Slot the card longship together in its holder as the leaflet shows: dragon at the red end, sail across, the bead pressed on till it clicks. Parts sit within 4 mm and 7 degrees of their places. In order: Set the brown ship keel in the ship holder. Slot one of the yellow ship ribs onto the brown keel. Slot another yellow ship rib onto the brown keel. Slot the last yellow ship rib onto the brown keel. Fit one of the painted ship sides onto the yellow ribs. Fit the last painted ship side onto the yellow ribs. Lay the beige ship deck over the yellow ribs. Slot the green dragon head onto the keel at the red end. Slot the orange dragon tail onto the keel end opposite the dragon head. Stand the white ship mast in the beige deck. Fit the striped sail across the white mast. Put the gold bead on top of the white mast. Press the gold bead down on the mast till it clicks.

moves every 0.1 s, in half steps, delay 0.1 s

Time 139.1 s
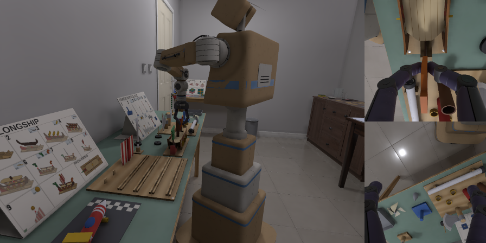C514 R568527619500600500437500422126t500426646i500574647e621443622 L500580552503600503401502517001t500509645i500491646e477487506

Lt500503500i500498500
Lt500504500i500496500
Lt500507500i500492499
Lt500508501i500492500
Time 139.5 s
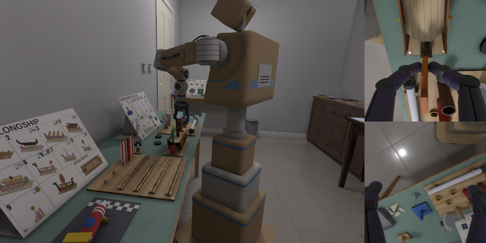C514 R568527618500600500437500422126t500426646i500574647e621443622 L500580551503600503401502517010t500514645i500487646e477487506

Lt500505501
Li500497501
hold
hold
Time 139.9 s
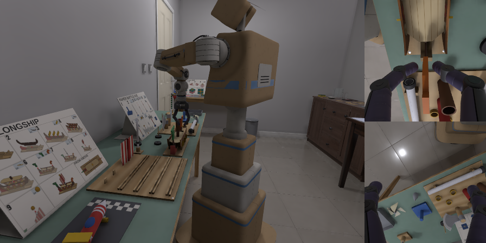C514 R568527619500600500437500422126t500426646i500574647e621443622 L500580552503600503401503517021t500519646i500481647e477487506

hold
hold
L500498497
L500498500
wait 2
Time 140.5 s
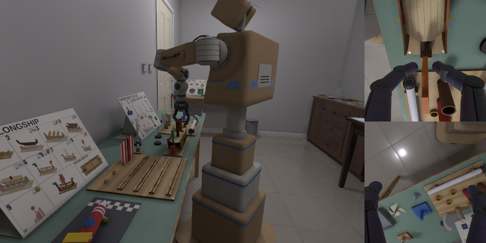C514 R568527619500600500437500422126t500426646i500574647e621443622 L500580552503600503401503517021t500519646i500481647e477487507

hold
L500484497
L500468497t500504500i500496500
L500452497
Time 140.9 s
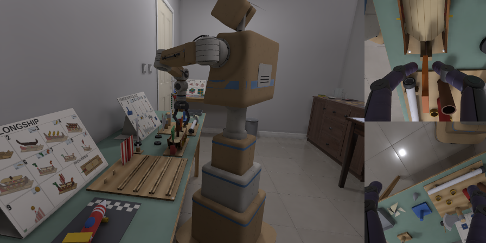C514 R568527619500600500437500422126t500426646i500574647e621443622 L500578552503600503401502517022t500519646i500481647e477485506

L498442493i500497500e495452496
L487430481e486434485
L471422467499500502500e480422472
L455430448e467432453
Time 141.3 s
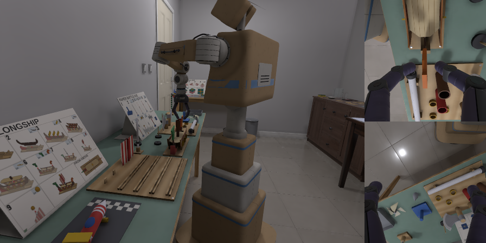C514 R568527619500600500437500422126t500426646i500574647e620443623 L498565550503600503401502517029t500523646i500478647e473472503

L441440433e455444432
L432448425
L428460422497500500500
L428464422
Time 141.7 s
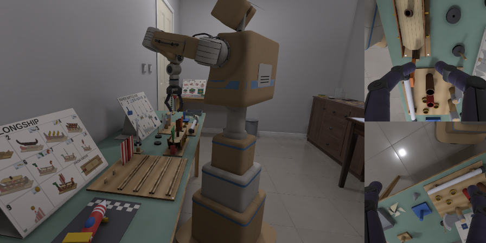C514 R568527618500600500437500422126t500426646i500574647e621443622 L485554537502600503401502517029t500523646i500478647e463462487

L426468420
L426472417499500502500
L426478417e486470419
L426482417496500502500e492470424
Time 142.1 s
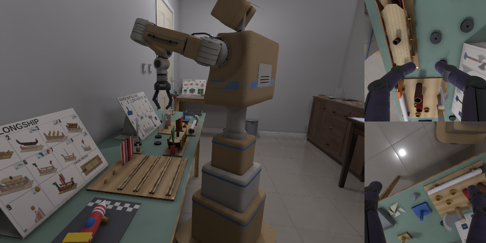C514 R568527619500600500437499422126t500426646i500574647e621443623 L469548521502600502401501517029t500523646i500478647e457458468

L425482419e493482425
L425488419e493498425
L426492420499502502500e496504431
L435500428e497508445
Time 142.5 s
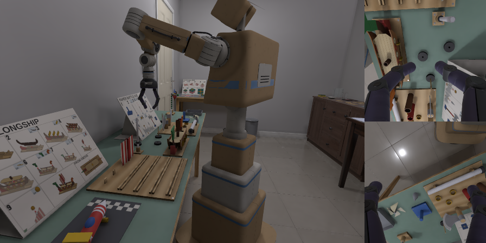C514 R568527618500600500437500422126t500426646i500574647e621443623 L453545505501600501401501517029t500523646i500478647e455456451

L448508441e499510462
L468522464
L486534483
L497534495
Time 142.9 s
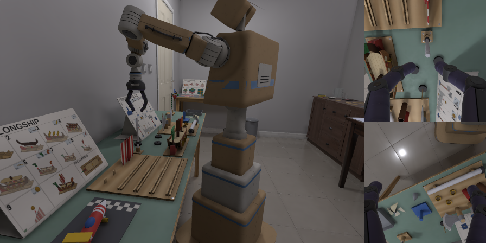C514 R568527618500600500437500422126t500426646i500574647e621443623 L443549495501600501402501518029t500523646i500478647e455459446

L501526498
L504514498
hold
hold
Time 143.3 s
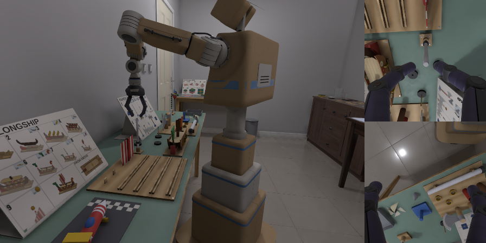C514 R568527618500600500437500422126t500426646i500574647e621443623 L443554494501600501402501518029t500523646i500478647e454461446

hold
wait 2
L502498501
L502498501499500502500
hold
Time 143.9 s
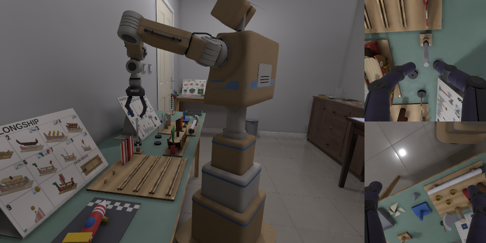C514 R568527618500600500437500422126t500426646i500574647e621443623 L443554495500600500402500518029t500523646i500478647e454461447

hold
hold
L501512498
L501530498500498500500
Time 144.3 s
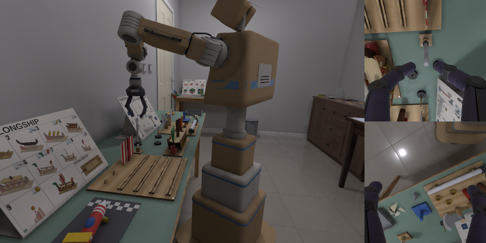C514 R568527618500600500437500422126t500426646i500574647e621443623 L443555495500600500402500518029t500523646i500478647e454462447

L500550500
L500564503
L499568502
L501566498
